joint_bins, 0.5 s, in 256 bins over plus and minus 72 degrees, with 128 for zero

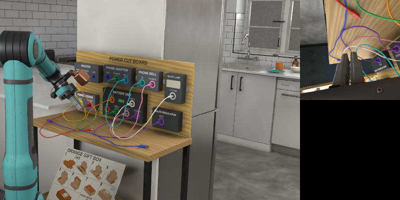R joints -49 -5 115 -42 86 120, 490 274 127, 38 -58 -72, 86 50 5, 4. Camera -525 -1259 545, 68 70 -20, 72 -69 4

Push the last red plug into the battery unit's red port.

132 137 132 131 127 140 17
